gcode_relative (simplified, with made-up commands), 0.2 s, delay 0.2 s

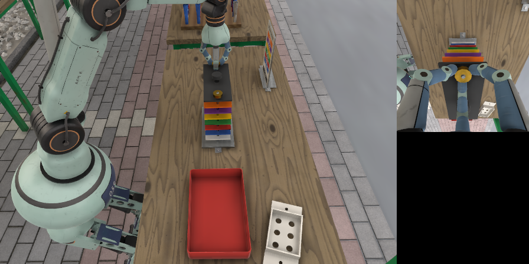R 426 301 239, 0 0 -100, 86 -50 1, 24, tips 0 -20 146, 17 11 146, -18 9 146. Base. Camera 406 -568 823, -5 68 -73, 100 1 -5

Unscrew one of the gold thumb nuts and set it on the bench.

G91 G1 X-0.1 Y-0.1 Z0.8 A-0.2 B0.1 C24.7 S9.2
M100 (thumb) 0.0 2.0 -0.8
M100 (index) -2.5 -1.9 -1.0
M100 (middle) 4.1 -1.5 -1.2
